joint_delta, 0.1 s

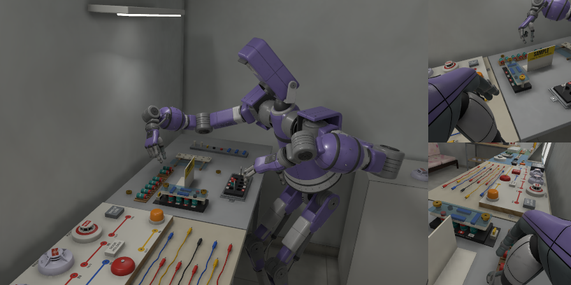R joints 81 45 -30 72 96 -92 -26, 540 -254 944, -34 29 -90, 66 76 -1, 15, tips 15 26 125, 16 68 126, 7 44 74, -10 41 66. L joints 112 96 -70 115 130 -73 -14, 361 297 1062, -27 -32 -91, -76 65 0, 96, tips 15 12 123, 21 -106 124, 4 -106 125, -13 -107 122. Torso joints 399. Base. Camera 1012 1175 1582, -43 -83 -35, -90 44 5

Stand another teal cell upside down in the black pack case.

R516462480388453525387501t500500500i500500500m500500500r500500499 L500500500500501500500500 B500500500
